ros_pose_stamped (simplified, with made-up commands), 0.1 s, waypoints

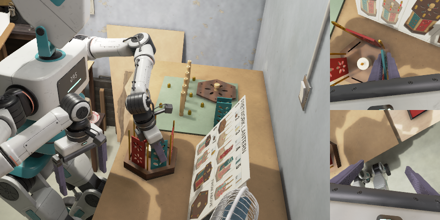R 318 -299 148, 0 0 -100, -50 -87 0, 128. L 492 -55 79, 27 21 -94, 62 -79 0, 13. Base. Camera 735 -1008 948, -20 80 -56, 96 27 4
right_pose: {position: {x: 0.3184, y: -0.2990, z: 0.1476}, orientation: {x: -0.966, y: 0.258, z: -0.001, w: 0.001}}
right_gripper: {position: 0.1280}
left_pose: {position: {x: 0.4924, y: -0.0546, z: 0.0788}, orientation: {x: -0.931, y: -0.321, z: -0.164, w: 0.056}}
left_gripper: {position: 0.0132}
base: {forward: 0.0000, left: 0.0000, turn_left: 0.000}

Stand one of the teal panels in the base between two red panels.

right_pose: {position: {x: 0.3187, y: -0.2980, z: 0.1474}, orientation: {x: -0.966, y: 0.258, z: -0.001, w: 0.001}}
left_pose: {position: {x: 0.4919, y: -0.0545, z: 0.0791}, orientation: {x: -0.933, y: -0.316, z: -0.165, w: 0.055}}
left_gripper: {position: 0.0192}
